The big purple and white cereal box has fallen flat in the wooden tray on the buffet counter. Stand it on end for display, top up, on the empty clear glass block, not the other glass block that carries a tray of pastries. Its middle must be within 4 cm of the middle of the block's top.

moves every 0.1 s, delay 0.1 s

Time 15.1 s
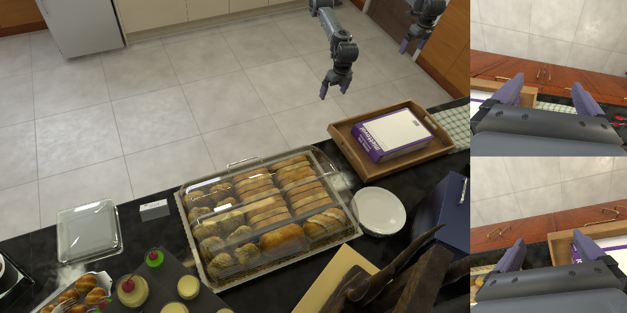C555 R615754514500600500593500538094e603703604 L715742581500600500593500538094e712710668

hold
B502496499
B505484495
B510470490
B515458486
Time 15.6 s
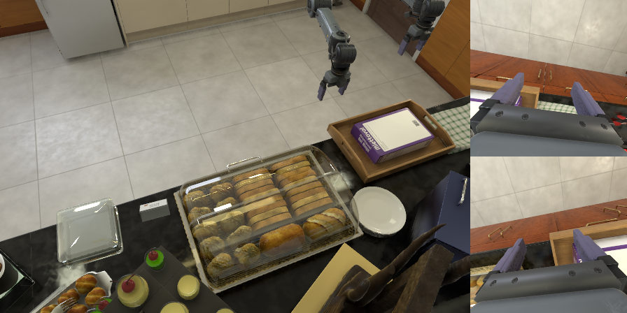C555 R608754511500600500593500536094e597703600 L708742576500600500593500536094e707710663

B517450483
B518447482
B517450483
B514458486
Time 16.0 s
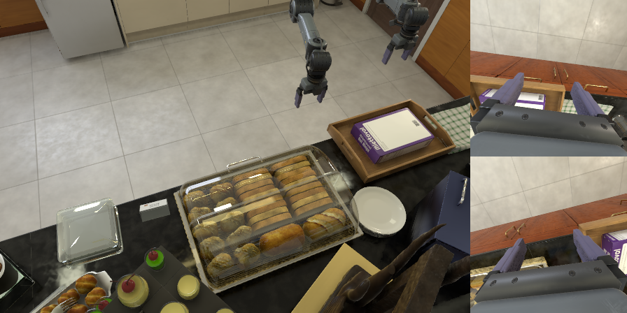C555 R580753497500600500595500531094e575703588 L684742557500600500595500531094e688710644

B510471490
B505485495
hold
hold
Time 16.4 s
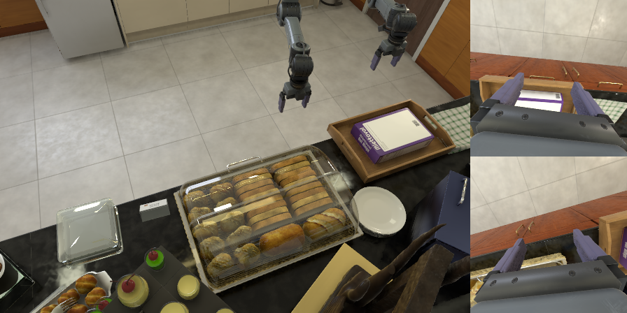C555 R570753493500600500596500529094e566703583 L675742550500600500596500529094e680710638

hold
hold
hold
hold
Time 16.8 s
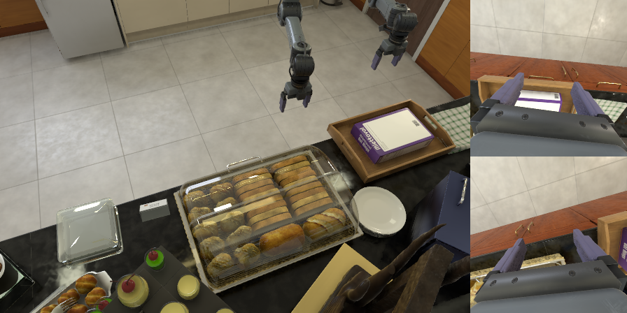C555 R571753493500600500596500530094e567703584 L676742551500600500596500530094e681710638

R502499499500500500460 L502499498500500500460
R514495494497500499460 L509497490497500499460
R528490488494499498460 L518494480494499498460
R539487485493498497500 L526492473493498497460
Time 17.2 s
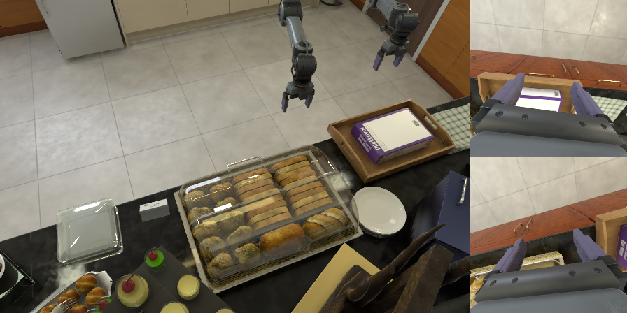C555 R577751491502600496595500530094e569702583 L680741546502600496595500530077e682710636

R544484482492498497500 L530490468491498497460
R546483481491499496460 L531489466490499497460
R546483482490499496460 L531490466491499496460
R546483482490498497460 L531490467491498496466
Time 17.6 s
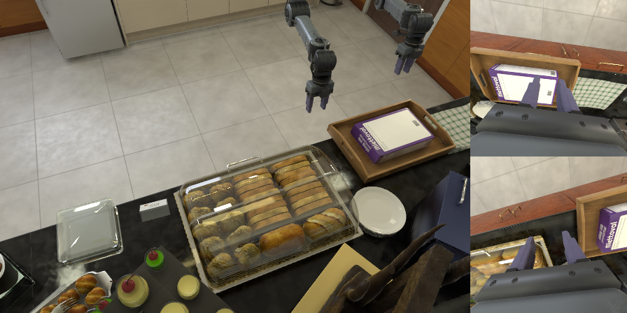C555 R597744483507598482595499532049e576700581 L693737532507598483595499532020e688707629

R546483481491498497460 L531489467490498496500
R547483481491498496465 L531489466490499496500
R547483481491499496500 L531489466491499497500
R546483481491499496500 L531488467490498497500
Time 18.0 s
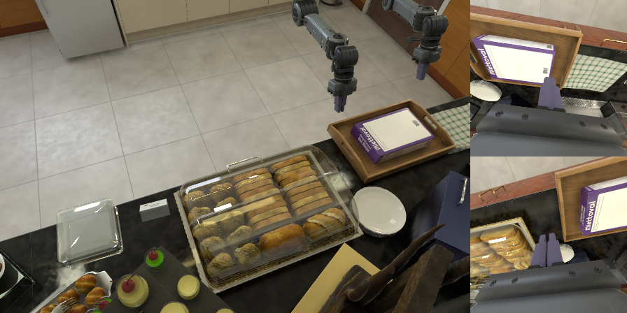C555 R617737475513594469594499535000e584696577 L707732517513594469594499535000e694703621

R546482481490498496500 L530488467490498496500
R546482482490498497500 L530489468491498496500
R545483482491499497500 L530489468491499497500
R539484484492499497500 L527490471491499497500
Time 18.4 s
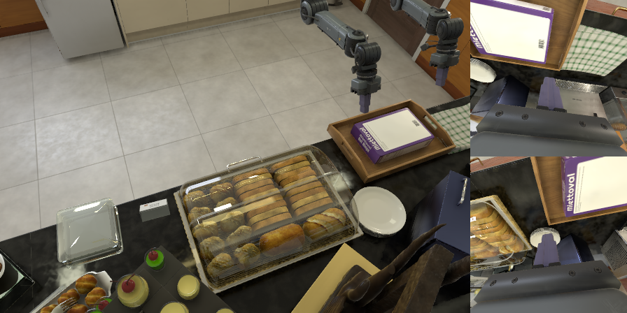C555 R638729466518588457593499537000e591690572 L721727503518588457593499537000e699697614

R532487488493498497500 L521492477493499498500
R518494493 L512496488496499499500
R506498498
hold
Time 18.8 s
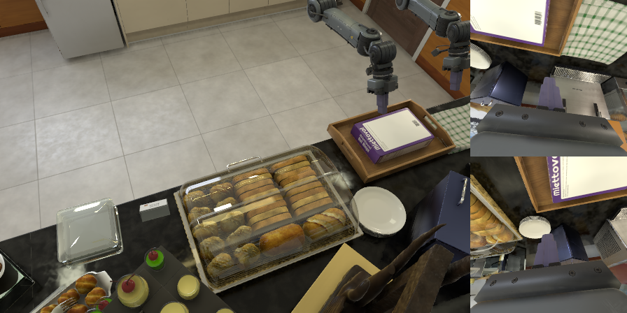C555 R647725463521585452592499539000e595686570 L727725496521585451592499538000e701694611

hold
R499501500 L500500500
R499504500e500504501 L500503500e501503500
R500509500e501509501 L500509500e501508500
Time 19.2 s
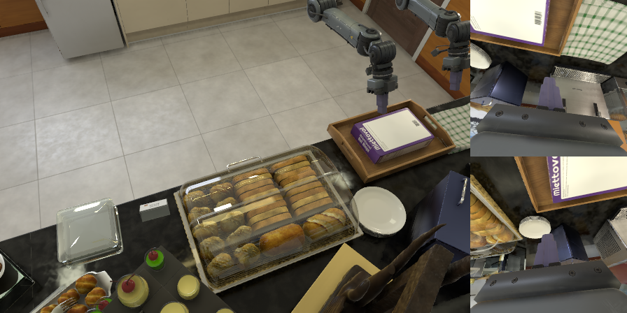C555 R646726463521585452592499539000e595687571 L727725496521585451592499538000e701695611

R500514501e500515501 L500515500e500515500
R500519500e500519500 L500519500e500519500
R500524500e500521500 L499524500e500521501
R500525500e500521501 L500525500e500521501
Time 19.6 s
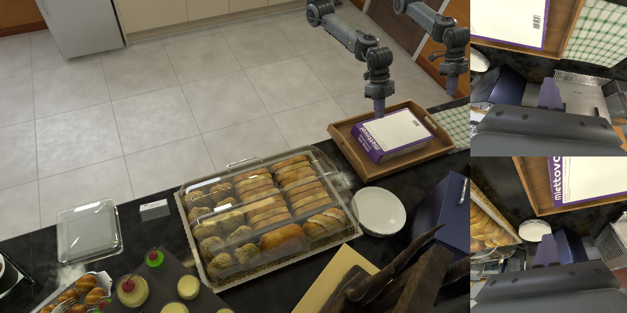C555 R646735463521585452592499539000e595695571 L726734496521585451592499539000e701703611

R500523500e500521501 L500523500e500521501
R500521500e500521500 L500521500e500521500
R500520500e500521500 L500521500e500521500
R500520500e500521500 L500521500e500521500
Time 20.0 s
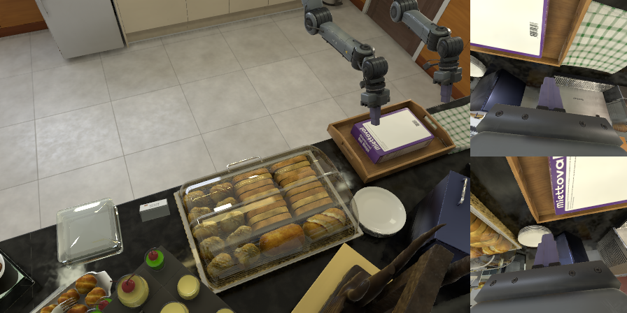C555 R647744463521585452592499539000e595704571 L727744496521585451592499538000e701712611

R500521500e500521500 L500520500e500521500
R500521500e500521500 L500520500e500521500
R500520500e500521500 L500520500e500521500
R500521500e500521500 L500521500e500521500
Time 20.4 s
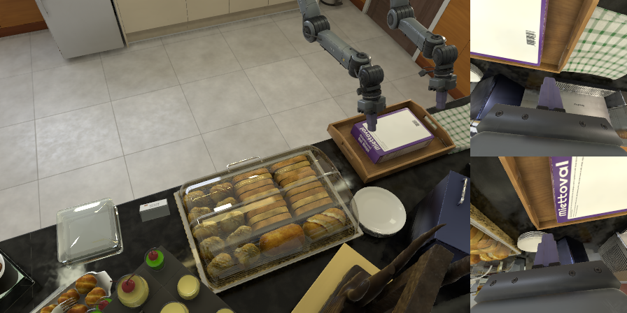C555 R646754463521585452592499539000e595713571 L727753496521585451592499538000e701721611

R500520500e500521500 L500520500e500521500
R500520500e500521500 L500521500e500521500
R500520499e500521500 L500520500e500521500
R500520500e500521500 L500520500e500521500
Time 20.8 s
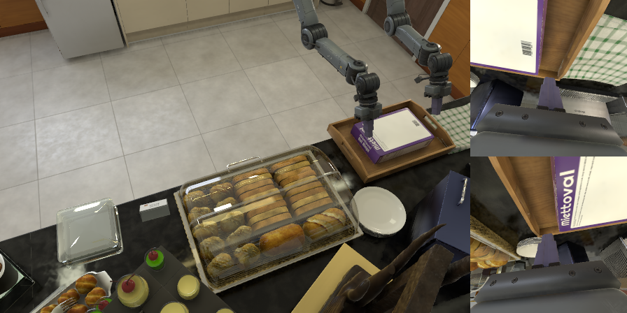C555 R646763463521585452592499539000e595723571 L727762496521585451592499538000e701731611

R500518500e500521500 L500518500e500520500
R500513500e500519500 L500513500e500518499
R500507500e500511500 L500506500e500511499
hold
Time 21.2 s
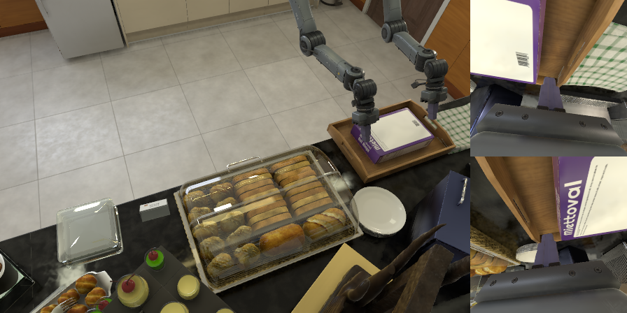C555 R646769463521585452592499539000e595730571 L726768497521585451592499538000e701738611

L500500499
R500501500
hold
hold
R501507500 L501507500
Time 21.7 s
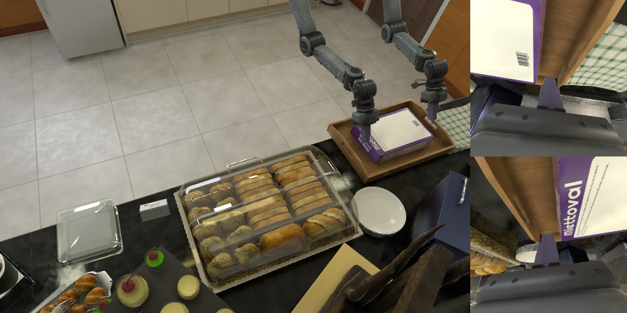C555 R646769463521585452592499539000e595730571 L726768496521585451592499538000e701738611

R502515500500501499500 L501515501500500499500
R501524501 L501524501
R501530501 L501530501
R501531500 L500530500
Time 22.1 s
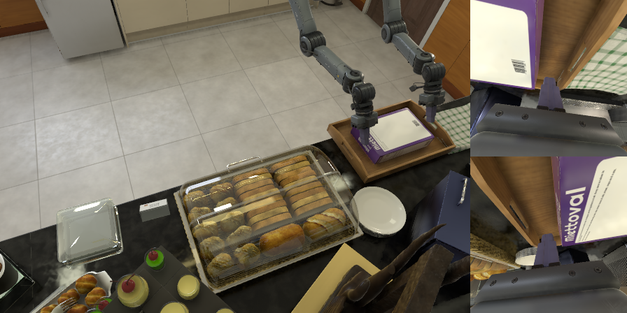C555 R647777463521585452593498538000e596730571 L727776496522585451592499539000e702739612

R501527500 L500527500
R503518501 L497519499
R506509502 L494510498
R509503503 L491503496
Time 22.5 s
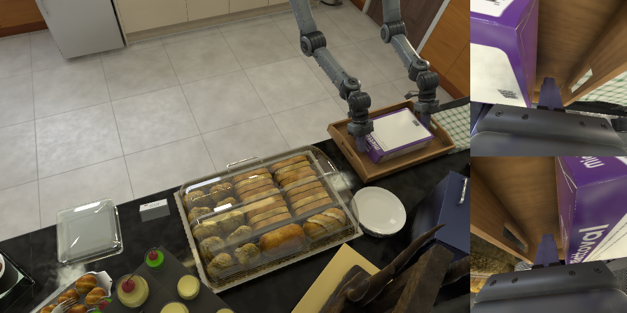C555 R648787464521585452593498538000e596729571 L726786496522585451592499538000e701739612

R509501504 L491500496
R507499503 L493499498
R504497503 L496497499501501500500
R503488504 L496488498
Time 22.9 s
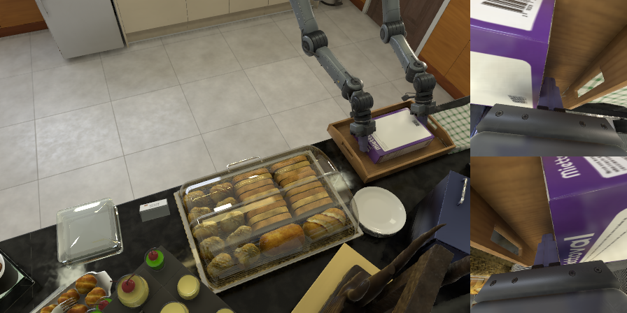C555 R651787465521585451593498538000e597729571 L724786495522585452592498539000e700739611

R502477505500501500500 L496478498500502500500
R498471511500505501500 L496473496500505501500
R494471520501509502500 L496474496501509502500
R490478530502512502500 L494481496502513502500
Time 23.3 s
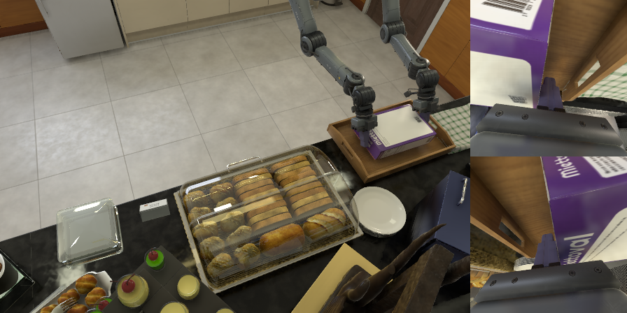C555 R649778469517585451595499533000e595734575 L723778495518586451594499533000e700738610

R488485537503515503500 L492490496503515502500
R488491542503517503500 L491497495503517503500
R490494543503517503500 L489500495503518503500
R492496544503517503500 L487502495503518503500
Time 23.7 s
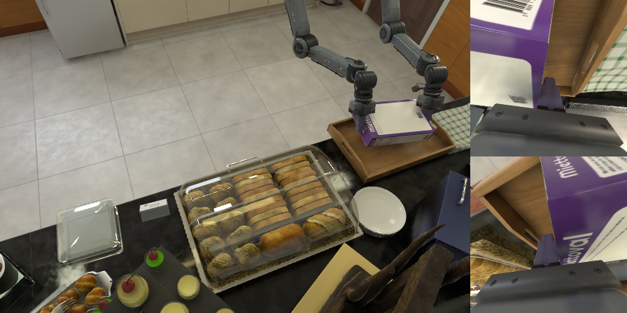C555 R643772485503588452599502510000e585740578 L721775493503588453599502511000e697735606

R493496544503517503500 L485505496503518503500
R494497544503518503500 L483506496503518503500
R495497543503517503500 L482506497503517503500
R497498539503515503500 L482506497503516503500
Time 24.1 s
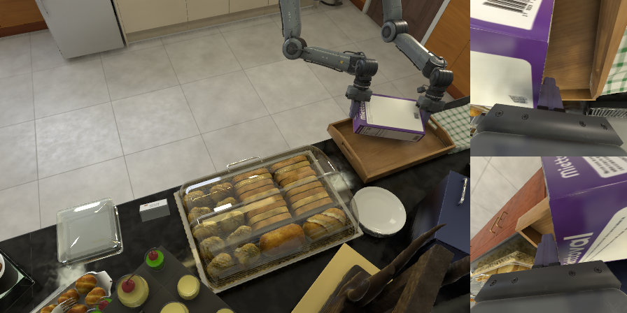C555 R638772504486589457598507484000e573736569 L715778492487590458599507485000e698729600

R498500533503514502500 L483507498502514503500
R500503524502510502500 L487507499502510502500
R501505515502506501500 L490508500501507501500
R502506507501503500500 L494509500
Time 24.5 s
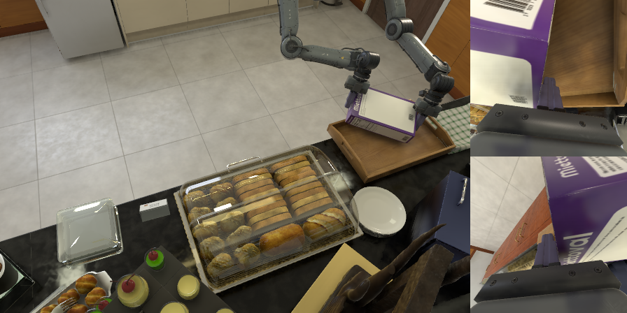C555 R636773517476590463594511467000e571732565 L710781491477590464594511468000e699724596

R503508502 L497510500
R503507500 L498508500
R503505500 L497506500
R501505501 L498506501
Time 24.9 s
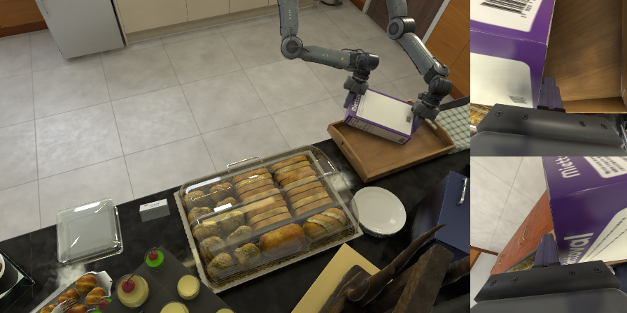C555 R637776518476590464593511466000e572734567 L710785491476590464593511466000e700723596

R499504502 L500505501
R495502503 L503504499
R492500503 L506502498
R494499502 L506500498
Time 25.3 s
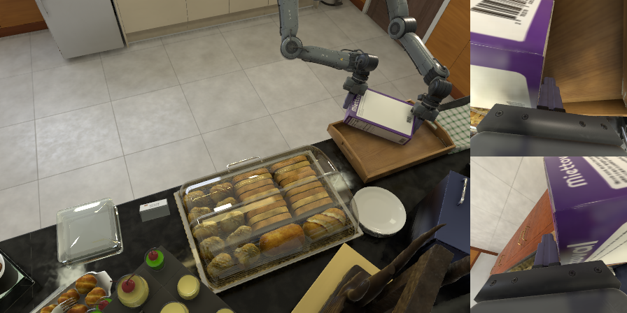C555 R635777519476590464593511466000e570734567 L710786491476590464593511466000e702721594

hold
hold
hold
R497499500499501496500 L502493500
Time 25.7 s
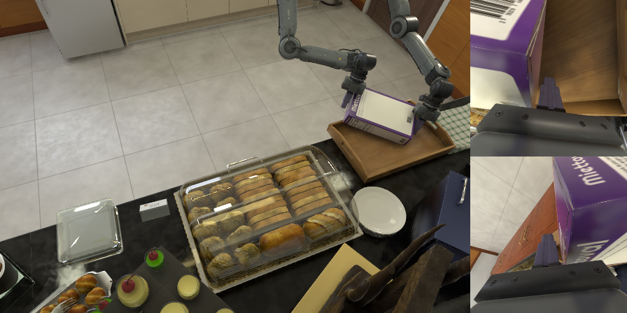C555 R634777519476590464593511466000e569734567 L712786491476590464593511466000e702721594

R494498502497501492500 L505484500500499500500
R489497505496501490500 L504474502
R487496507496501488500 L501466505500499500500
R487495507495502486500 L499461508499497500500
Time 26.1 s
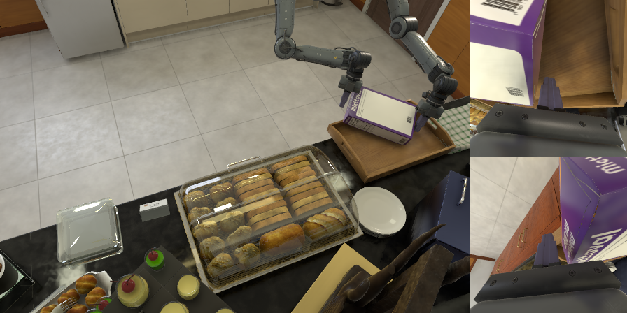C555 R631775520487591460593498464000e560737570 L713778491476590464594511467000e700723595

R488494507495502486500 L499462510499497499500
R493496505496501491500 L500477507499498499500e483507503
R498499501 L500492501500499500500e485504501
Le487503501
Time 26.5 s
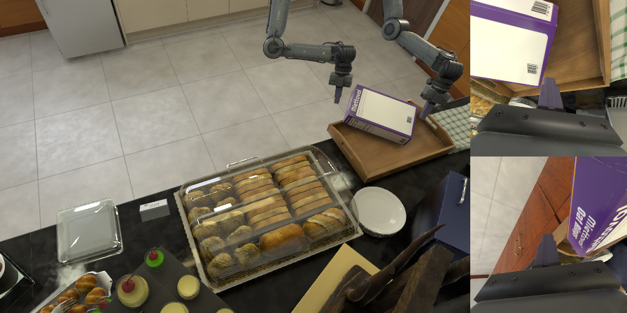C555 R627773523501589455591480463000e553741576 L713765494479590461595510470000e693726597

L500500499
Le490502501
hold
Le491501500
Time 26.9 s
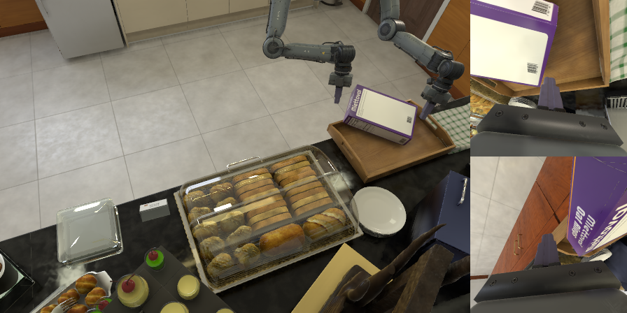C555 R627774523501589455591480463000e553741576 L713765494478590462595510470000e689727597

Re499503503
Re498506509
Re498509514
Re498509516
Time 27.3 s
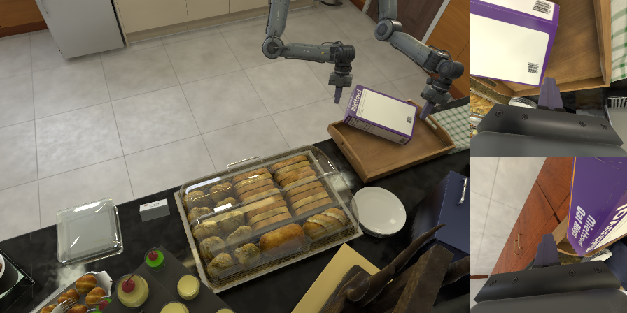C555 R627774522501589455591481463000e552743579 L713765494478590462595510470000e687727597

Re498509516
Re498509515
Re499508514
Re500507514
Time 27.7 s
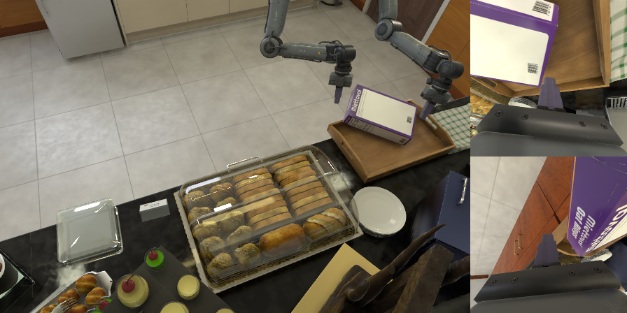C555 R627774523501589455591481463000e551746586 L713765494479590462595510470000e687727597

Re501506513
Re502506512
Re503506512
Re504506511
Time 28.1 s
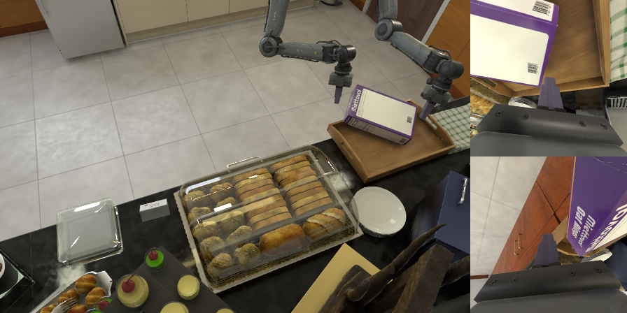C555 R627774522501589455591481463000e552749591 L713765494479590462595510470000e687727597

R500500500500500500540e505505510
R501499501499500495540e501505514 L499492506499499500500
R501497502496501488540 L498481514498496500500
R500497503494502485540 L497480521498494499500
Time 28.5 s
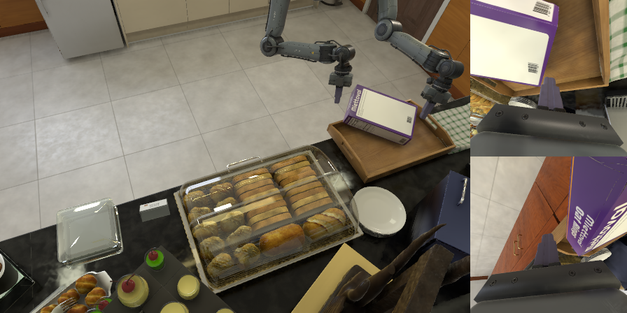C555 R628773522506588454589475463000e552752598 L713762496479589460595509471000e685730599

R502497503494502484540 L496486524497493499500
R505497502494502483540 L497490525497492499500
R506498502493502483540e501507539 L497491527497491499500
R505499502493502483540e503505539 L496493528497491499500
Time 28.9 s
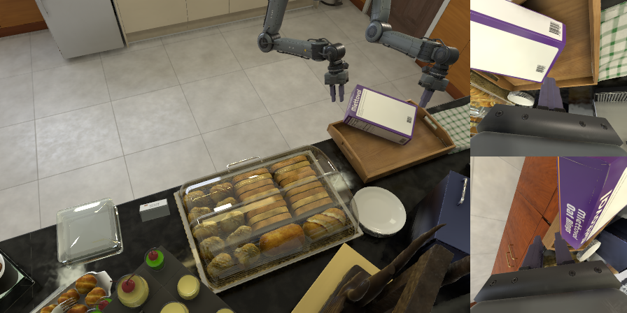C555 R629772524525580446579450463041e551755614 L711756507486588454598507483000e678739609

R504499501493502483540 L496494529496491498500
R504499501493502483532 L497494531496491498500
R505500502494502484500 L497494532496490498500e501520535
R505500502494502484500 L497494533496490498500e506519538
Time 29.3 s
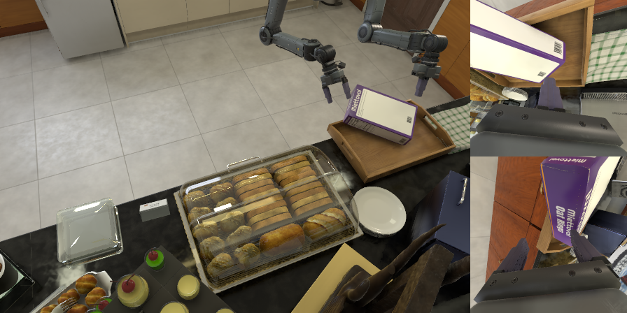C555 R631771524542565437562428467094e554756631 L710753520495585448600503497000e676748623

R505501501493502483500 L496494534496490499500e509517539
R505501501493502483500 L496495535496489499500e513515542
R506501501494502483500e503497518 L497495535496489498500e521513544
R508500500494501483500 L497495535496489498500e530509546
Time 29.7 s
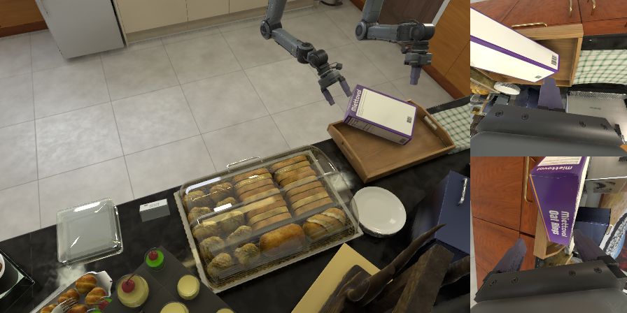C555 R633772525555547430540413473094e555755640 L708750536507581442599501513000e683755642

R509501499494501484500 L497495536495490498500e540505546
R509501498494502485500 L497495534495490499500e548499543
R510500498495502486500 L497496531496491499500e553491536
R511499495496501489500 L498496525497493499500e552485528
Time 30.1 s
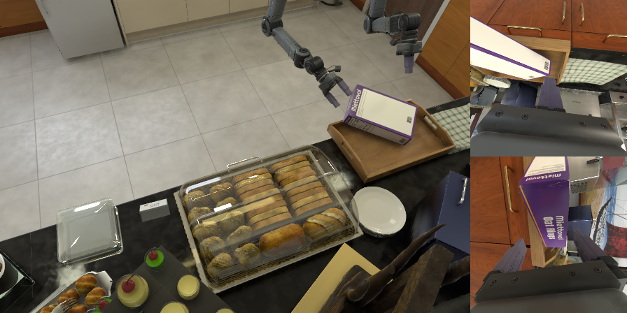C555 R637772525562526426517404480094e557755643 L706748551519577439596500529000e704754662

R513500491496501492494 L498497520498494499500e547482520
R516501487497501495500 L498498515498495500500e535485513
R519503485 L499499510499497500500e521490507
R519503485500500500494 L499500504e509495503
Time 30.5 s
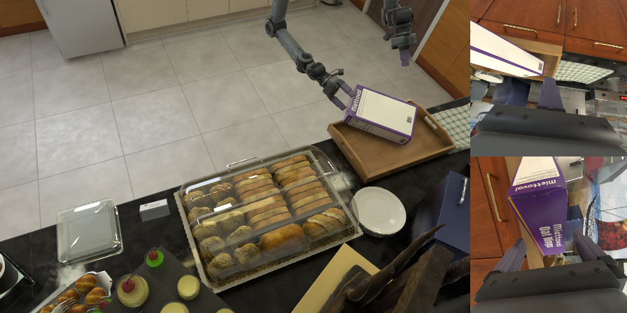C555 R643773520563516424506401485088e563756638 L705747560525574438593500537000e721747668

R516502486 Le502499501
R511503489500500500494 L500500500
R508502492
R505501496501500500494
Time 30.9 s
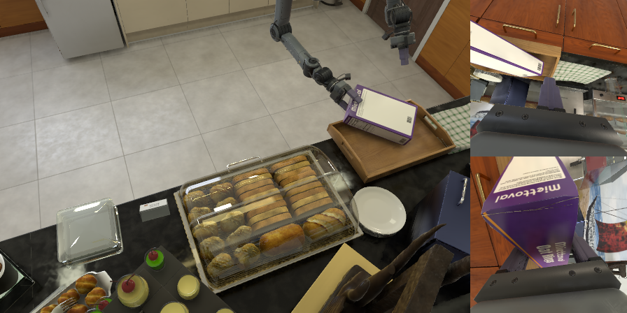C555 R650774515563516424506401485076e568756633 L705747560525574438593500537000e721747669

hold
R501500500500500500494
hold
R501499500500500500494
